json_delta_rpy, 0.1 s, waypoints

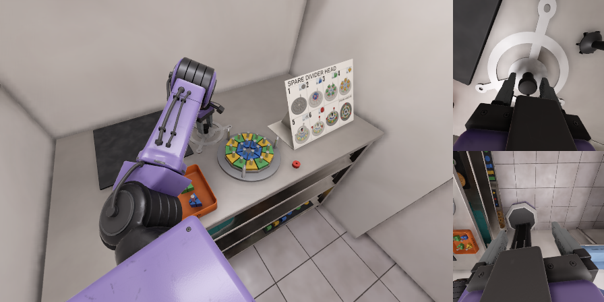R 388 -170 385, 0 0 -100, 0 -100 0, 94. L 442 665 33, 0 0 -100, 97 26 0, 52. Base. Head 52 48. Camera 99 62 628, 41 53 -74, 79 -62 0

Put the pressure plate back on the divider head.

{"right": {"position": {"x": 0.9, "y": 1.0, "z": -0.2}}, "left": {"position": {"x": 0.1, "y": 0.2, "z": 0.6}, "rotation": {"roll": 0.2, "pitch": 0.2, "yaw": 0.1}, "grip": 0.12}, "head": {"pan": -0.9, "tilt": -0.2}}
